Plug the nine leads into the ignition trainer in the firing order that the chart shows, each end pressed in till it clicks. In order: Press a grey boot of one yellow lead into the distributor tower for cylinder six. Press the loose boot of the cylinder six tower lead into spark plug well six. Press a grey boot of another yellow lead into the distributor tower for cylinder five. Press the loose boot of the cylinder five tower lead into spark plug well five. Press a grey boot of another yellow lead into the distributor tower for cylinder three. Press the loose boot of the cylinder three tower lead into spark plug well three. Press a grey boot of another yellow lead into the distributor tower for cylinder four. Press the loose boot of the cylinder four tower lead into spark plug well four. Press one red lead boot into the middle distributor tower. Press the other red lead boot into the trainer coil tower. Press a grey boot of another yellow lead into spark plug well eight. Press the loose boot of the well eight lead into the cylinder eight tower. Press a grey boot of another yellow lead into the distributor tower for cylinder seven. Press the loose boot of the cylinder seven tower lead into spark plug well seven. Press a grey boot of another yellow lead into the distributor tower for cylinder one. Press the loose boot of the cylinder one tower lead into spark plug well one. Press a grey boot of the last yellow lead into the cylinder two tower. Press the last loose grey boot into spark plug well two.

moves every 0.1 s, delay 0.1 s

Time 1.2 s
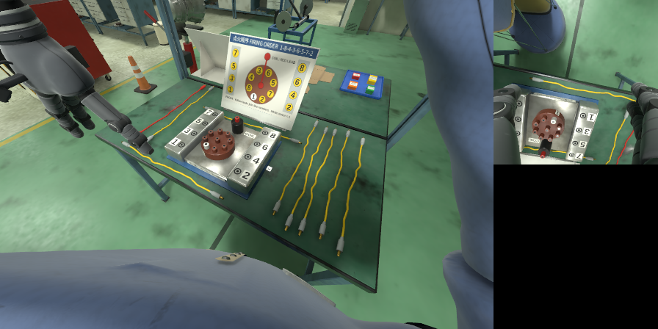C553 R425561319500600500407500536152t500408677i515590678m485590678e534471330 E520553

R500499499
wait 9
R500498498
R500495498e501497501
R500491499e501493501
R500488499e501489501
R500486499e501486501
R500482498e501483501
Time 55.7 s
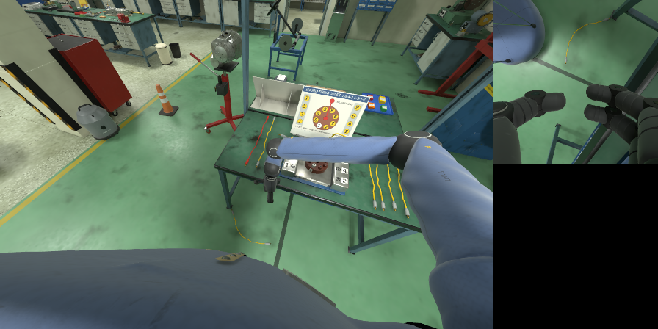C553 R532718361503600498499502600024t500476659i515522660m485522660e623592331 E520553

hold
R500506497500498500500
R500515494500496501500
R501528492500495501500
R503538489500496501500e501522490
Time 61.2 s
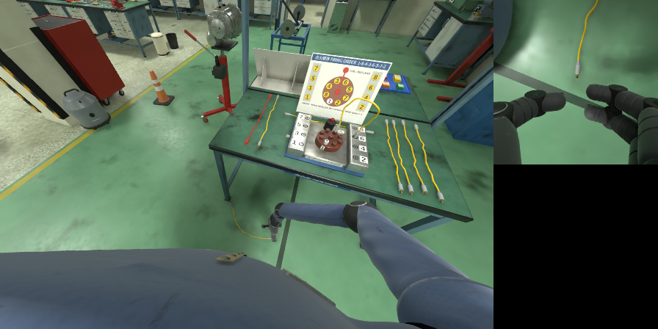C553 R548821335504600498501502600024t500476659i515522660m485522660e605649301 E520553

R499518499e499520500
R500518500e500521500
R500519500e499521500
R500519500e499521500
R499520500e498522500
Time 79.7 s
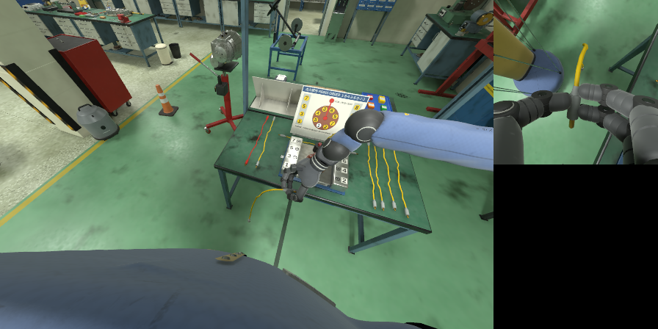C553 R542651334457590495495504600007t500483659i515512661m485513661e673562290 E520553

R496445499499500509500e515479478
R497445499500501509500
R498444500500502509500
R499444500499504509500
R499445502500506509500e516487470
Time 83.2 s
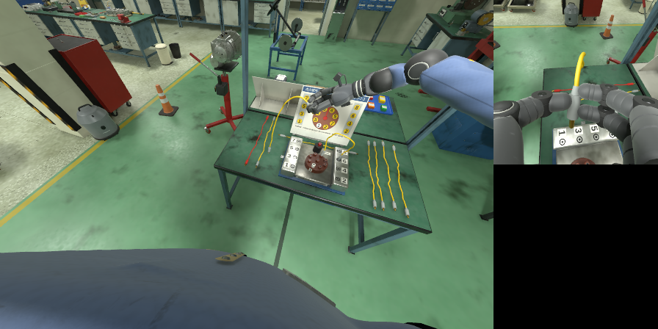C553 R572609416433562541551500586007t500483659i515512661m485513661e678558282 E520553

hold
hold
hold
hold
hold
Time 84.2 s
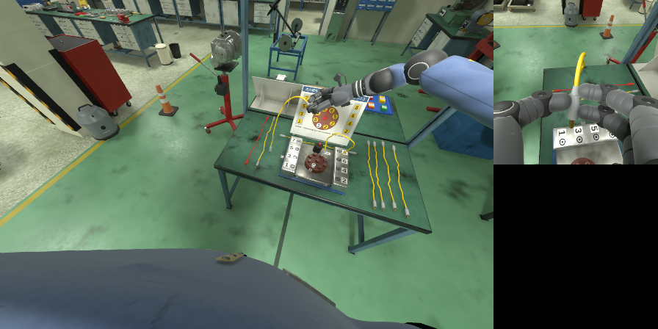C553 R572609416432562540551500586007t500483659i515512661m485513661e677559282 E520553

R501531498501504501500
R503535496502508503500
R509534493504513504500e511531470
R515530489505516505500
R519526487505517505500
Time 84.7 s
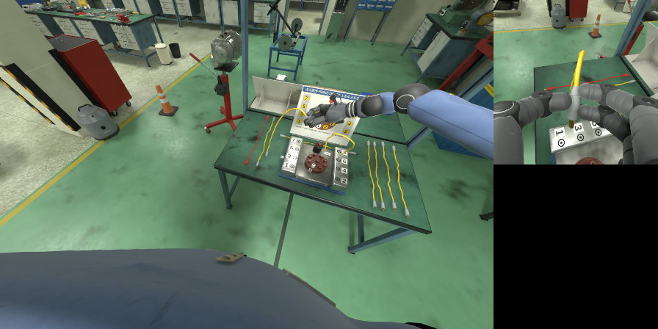C553 R575628415437558552563499578007t500483659i515512661m485513661e680569275 E520553

R521524486506518505500
R522524486506518504500
R524524487506517504500e508522460
R524524488507517504500e505522463
R525526488508517504500e503525463
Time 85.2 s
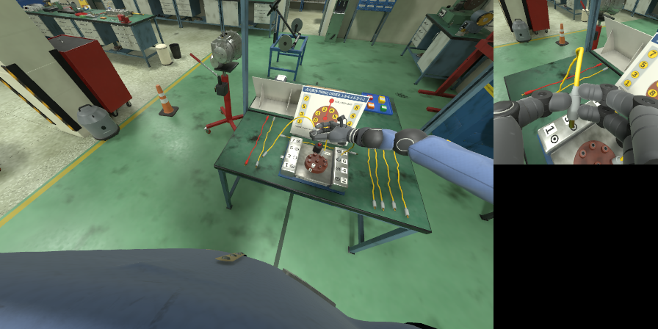C553 R590643408455546577586499551007t500483659i515512661m485513661e685585250 E520553

R527527487509517504500e501526464
R529527487509516503500
R531530487510516503500
R533532488511515503500
R535534488512511502500e493527478
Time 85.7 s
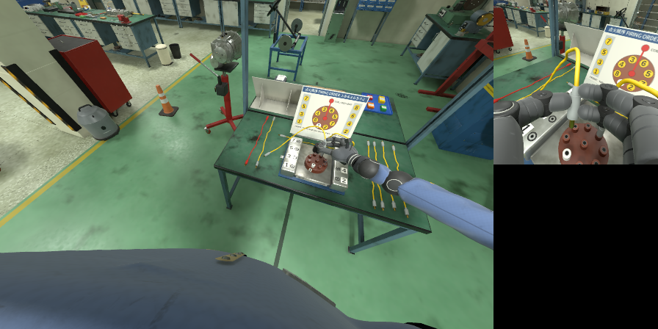C553 R605657403476533591596498526007t500483659i515512661m485513661e685596237 E520553

R537536491512507502500
R535537497513504502500
R530538504514502502500
R517534515512501501500e481535515
R503528524508502501500
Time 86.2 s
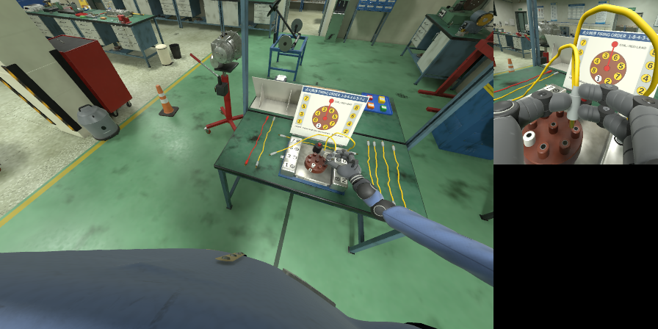C553 R624677402483512598598498518007t500483659i515512661m485513661e680611230 E520553

R495521525504502500500
R494515519502501500500
R496505510
hold
R499498500
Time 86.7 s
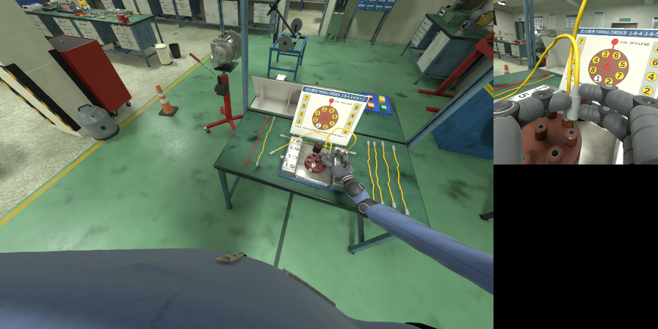C553 R624686411484506599599497516007t500483659i515512661m485513661e672622239 E520553

hold
hold
hold
hold
R499498500
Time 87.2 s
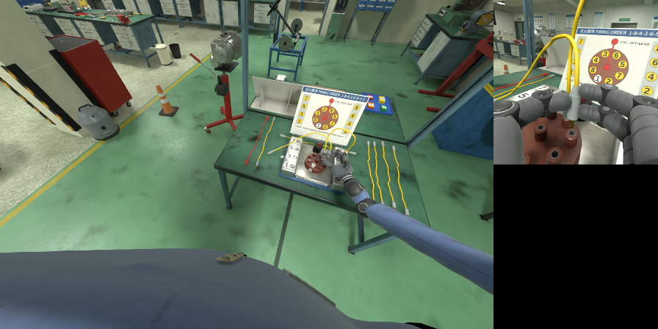C553 R624686411484506599599497516007t500483659i515512661m485513661e672622240 E520553

hold
hold
hold
hold
hold
R498499498504500499500
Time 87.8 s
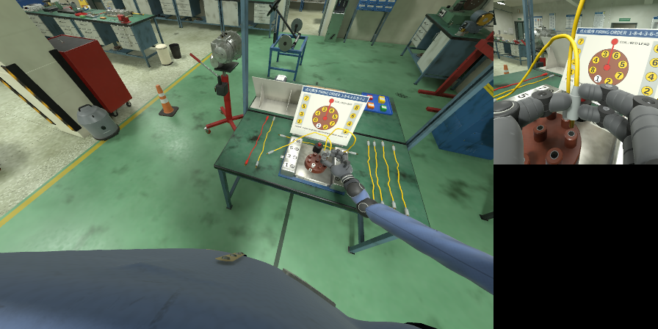C553 R624686411484506599599497516007t500483659i515512661m485513661e672622240 E520553

R499499498509500499500
R499500497511500500500
R499500497510500500500e487517505
R498499498507500500500
hold
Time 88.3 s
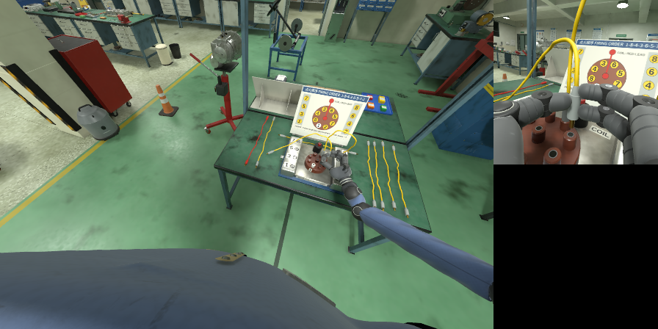C553 R624686411484493598599494516007t500483659i515512661m485513661e668629241 E520553

hold
hold
hold
R499502500
R499505500501500500500
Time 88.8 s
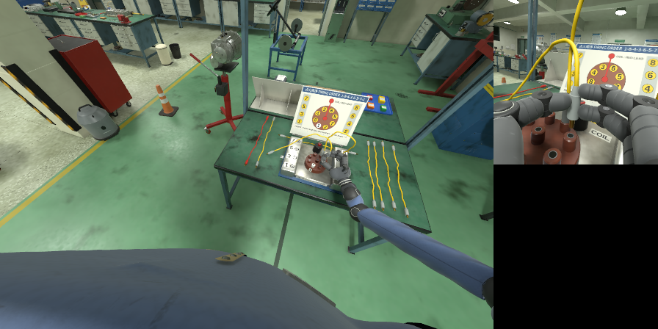C553 R624686410484490598599494516007t500483659i515512661m485513661e667630241 E520553

R499506499
R499505499
R499504500
R499504500
hold
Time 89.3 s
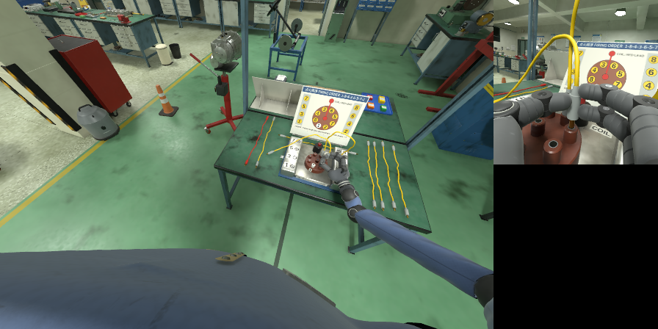C553 R624690410484489598599494516007t500483659i515512661m485513661e665633242 E520553

hold
hold
R499499500
R499502499
R499506499
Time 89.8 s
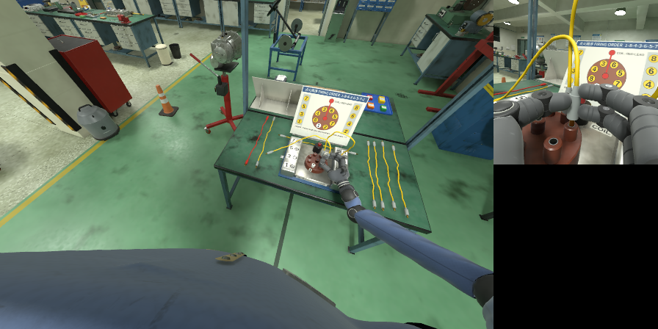C553 R624691410484490598599494516007t500483659i515512661m485513660e664633242 E520553

R499509500
R499510500
R499509499e495505505
R498510499e496505504
Re496505503
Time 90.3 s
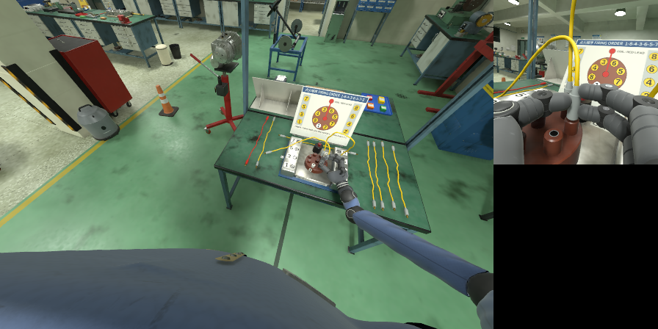C553 R624694411484489598599494516007t500483659i515512661m485513660e663635244 E520553

Rt500519487m500484491
R499501499
R499498499
R499497499
hold
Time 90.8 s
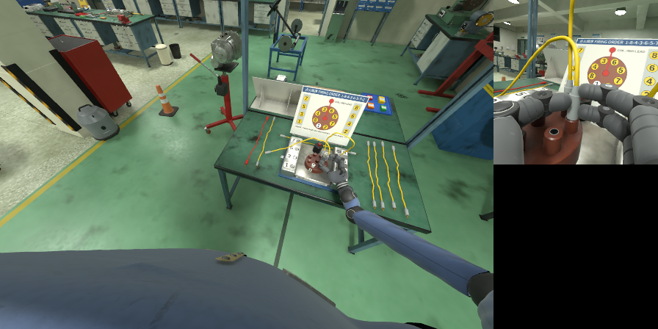C553 R624694410484490598599494516007t500483659i515512661m485513660e663634242 E520553

R498497500
hold
Rt500515491i500487493m500487494
Rt500505497i500496498m500495498
Rt500499500i500501500m500501500
Rt500498500i500502500m500502500
Rt500496500i500504500m500503500
Rt500495500i500505500m500504500
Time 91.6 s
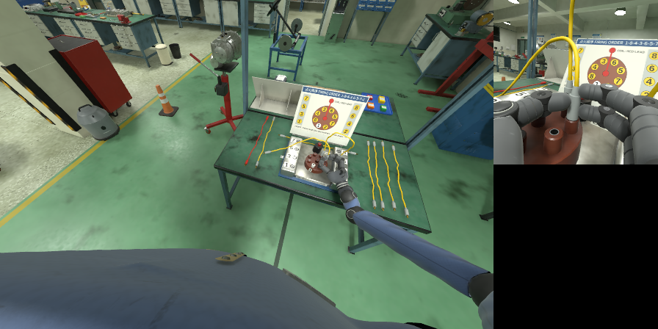C553 R624693410484489598599494516010t500482659i515513661m485515661e663634242 E520553

Rt500492500i500510500m500509500
Rt500496499i500508499m500507499
hold
Rm500501500
R499498497
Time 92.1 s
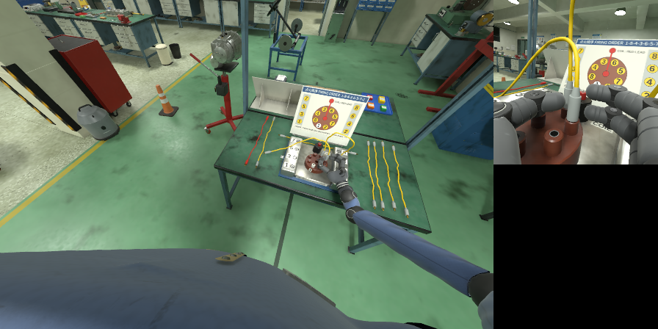C553 R624693410484489598599494516026t500475658i515523660m485523660e663634243 E520553

R501497489
R502495480
R504492469e512490479
R506487461e516485473
R506483457e517483468
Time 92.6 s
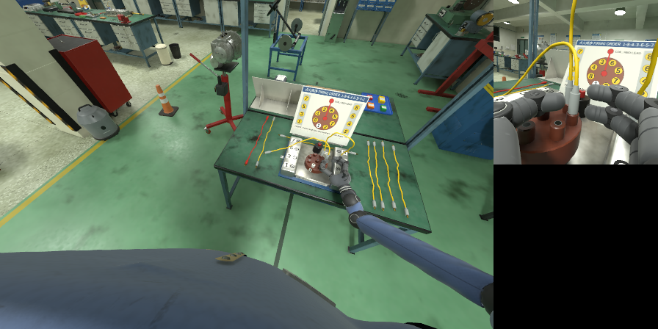C553 R625691400484490598599494515026t500475658i515523660m485523660e669629232 E520553

R506480457e517481467
R505478463e515480471
R504477472e512482478
R501478485e509485487
R499479495e507489494
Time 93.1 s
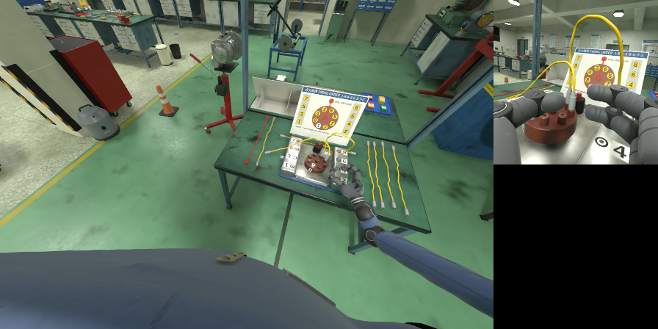C553 R628682382484490598599494515026t500475658i515523660m485523660e675620220 E520553

R498486500
hold
hold
hold
hold
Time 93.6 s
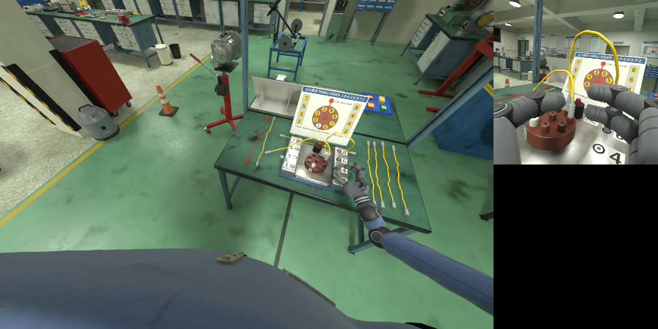C553 R628676381484490598599494516026t500475658i515523660m485523660e677617218 E520553

hold
B500502500
B500506500
B501511499
B501516498
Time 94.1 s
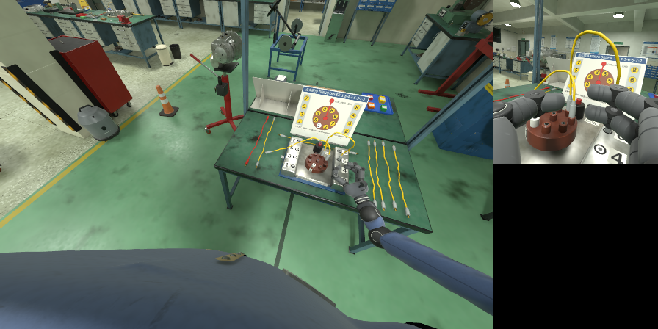C553 R628676381484489598599494516026t500475658i515523660m485523660e677617218 E520553

B501522497
B502529496
B502534495
B503539495
B503544495
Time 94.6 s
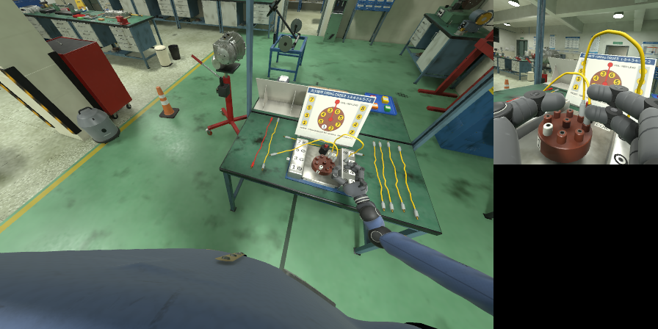C553 R628676381484490598599494516026t500475658i515523660m485523660e679617218 E520553

B503550494
B504553493
B504557493
B504561492
B504563492
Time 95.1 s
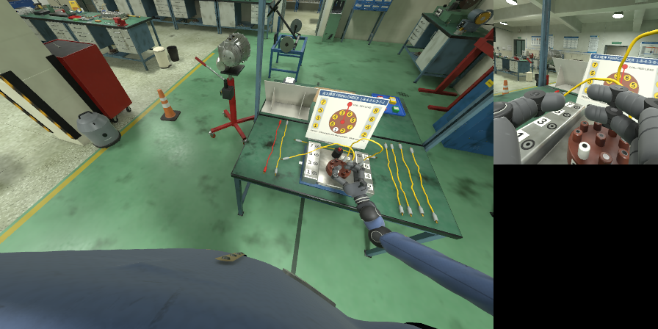C553 R628676381484489598599494516026t500475658i515523660m485523660e680617217 E520553

B505566492
B505569491
B505571491
B505572491
B505572491
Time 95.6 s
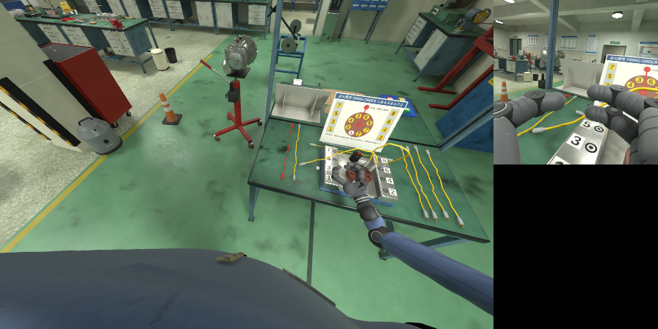C553 R628676381484490598599494516026t500475658i515523660m485523660e681617217 E520553

B505573491
B505574490
B505572490
B505571491
B505570491
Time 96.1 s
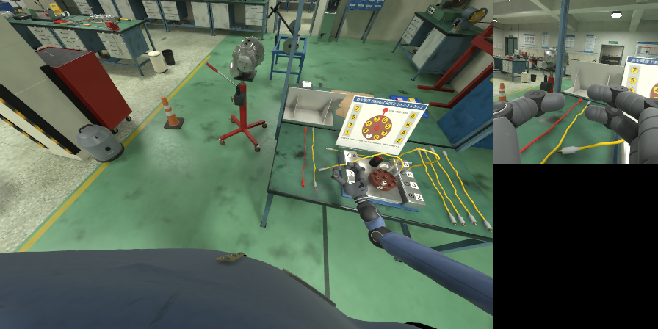C553 R628676381484490598599494516026t500475658i515523660m485523660e681617217 E520553

B505568491
B504566492
B504562493
B504559493
B504555493
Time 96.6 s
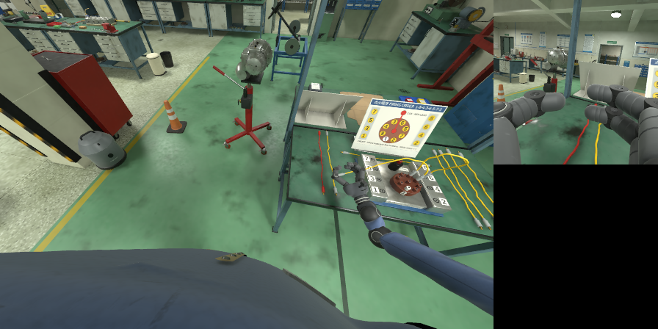C553 R629676381484490598599494516026t500475658i515523660m485523660e678617218 E520553

B504550493
B503547494
B503542495
B503537495
B502532495
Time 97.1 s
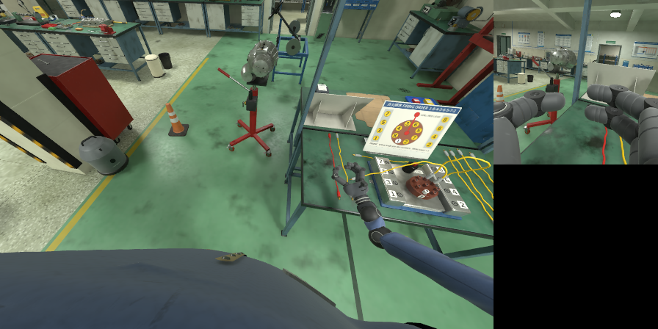C553 R629676381484489598599494516026t500475658i515523660m485523660e678617218 E520553

B501526497
B501520498
B501514498
B501508499
hold
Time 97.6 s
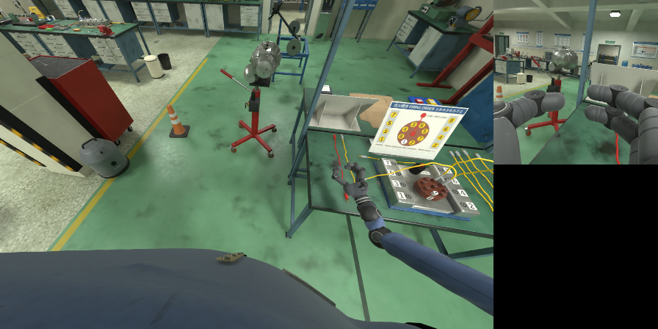C553 R629676381484489598599494516026t500475658i515523660m485523660e679617217 E520553

hold
hold
hold
hold
E496499
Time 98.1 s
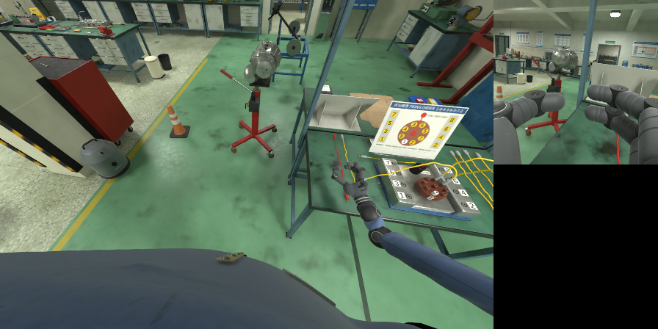C553 R628676381484489598599494516026t500475658i515523660m485523660e677617218 E520553

E479495
E450489
E416481
E386474
E367470
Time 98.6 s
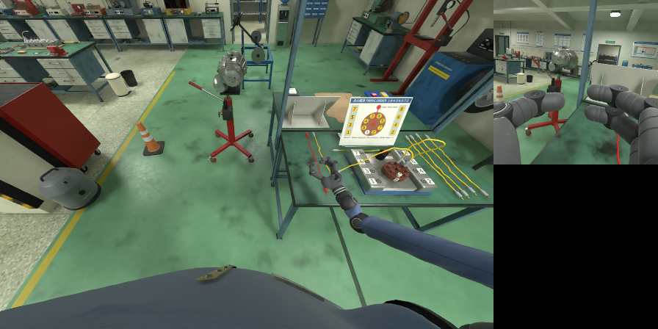C549 R578677412455489589589494544026t500475658i515523660m485523660e674618271 E503549

E360468
E367470
E386474
E417482
E452490
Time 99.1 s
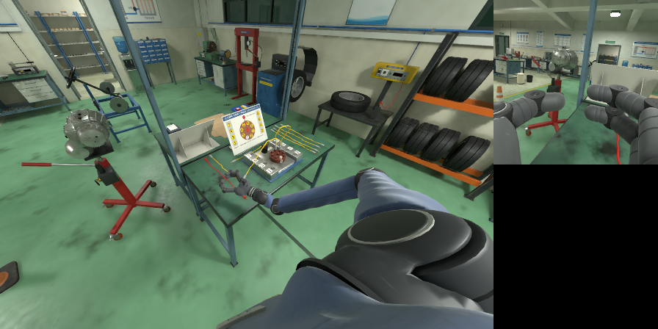C541 R449680419410489542542494590026t500475658i515523660m485523660e611621369 E464540

hold
hold
hold
hold
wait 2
R499499502497513503500
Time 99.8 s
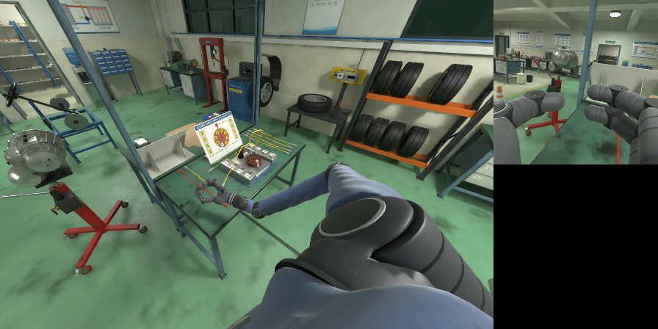C540 R435681415407489535535494593026t500475658i515523660m485523660e601621376 E460539

R498500508495526506500
R498507517495532507500e468554477
R500512529496533506500e457556476
R504515536493534501500e459547478
R508514538488533495500e463535483
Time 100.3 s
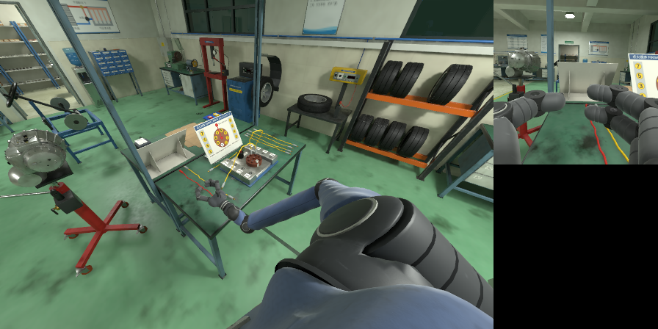C540 R435683424430486570570504571026t500475658i515523660m485523660e589641369 E460539

R512512538483531491500e469523491
R515510538478528490500e472513498
R516509536475525490500e476505503
R516509534472523491500e477501506
R516509530471520493500
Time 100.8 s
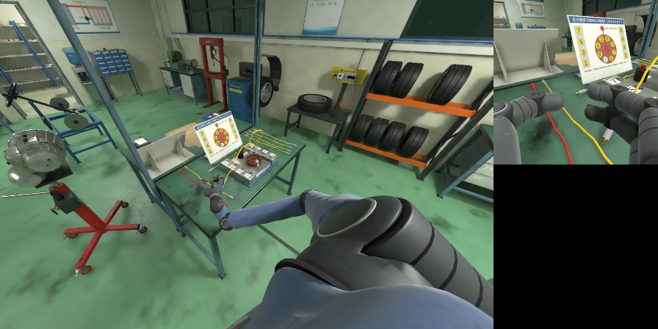C540 R443692446474520594597506525026t500475658i515523660m485523660e574651365 E460539

R514507525472518494500
R514506520474516496500
R512507513476513499500
R513509510478512500500
R511513509478512502500
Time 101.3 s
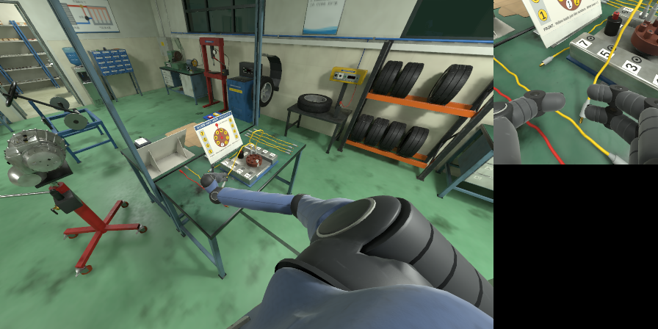C540 R452699459505564576600502492026t500475658i515523660m485523660e564658360 E460539

R508516509478513504500
R506522508478513504500
R504526510479513506500
R503532509481512507500
R502530506489508504500
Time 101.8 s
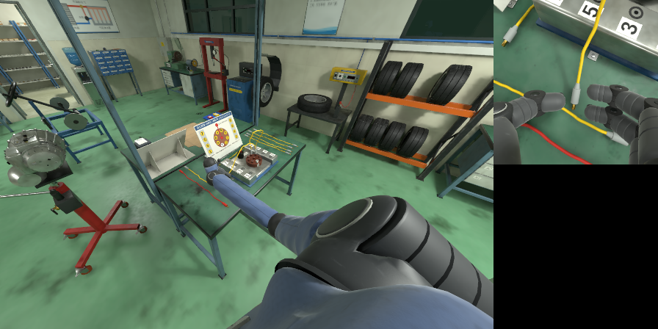C540 R457713464512592537594502466026t500475658i515523660m485523660e530672344 E460539

R500521504497503501500e484501496
R500509502
R501501500
hold
hold
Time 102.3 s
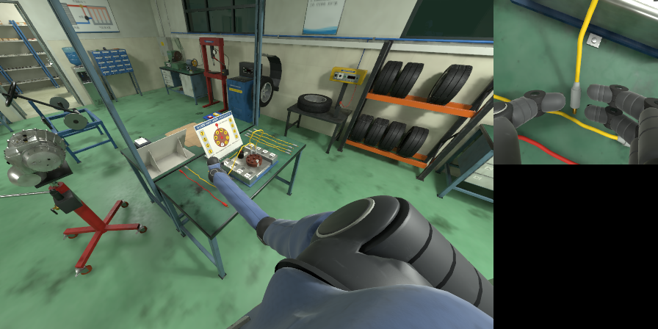C540 R458721465511595530592501461026t500475658i515523660m485523660e527673343 E460539

hold
hold
R500497500
hold
hold
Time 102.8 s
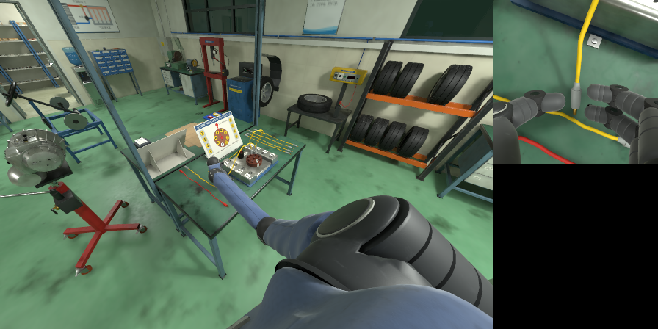C540 R458721466511595530592502461026t500475658i515523660m485523660e527673343 E460539

R500499499
R500504498
R501509498501501500500
R501514500
R502515502
R501511502
